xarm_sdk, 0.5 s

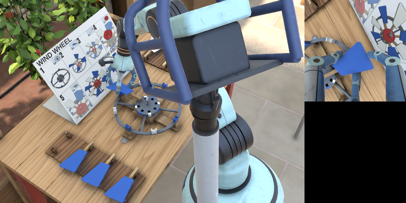R 499 -151 85, 2 34 -94, 50 -82 -29, 69, tips 0 -42 146, 36 21 146, -37 22 146. Base. Camera -193 621 1157, 37 -54 -75, -84 -55 -2
arm.set_servo_cartesian([499.1, -151.3, 85.5, -163.0, -10.6, 28.3])
arm.set_gripper_position(412)
arm.move_thumb(0.0, -42.4, 146.4)
arm.move_index(36.1, 21.1, 146.1)
arm.move_middle(-37.4, 21.6, 146.3)
base.move(0.0, 0.0, 0.0)

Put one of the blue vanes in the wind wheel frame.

arm.set_servo_cartesian([498.4, -151.9, 77.2, -163.0, -10.6, 28.2])
arm.set_gripper_position(323)
arm.move_thumb(0.0, -37.1, 145.7)
arm.move_index(31.4, 18.4, 145.3)
arm.move_middle(-32.2, 17.0, 145.3)
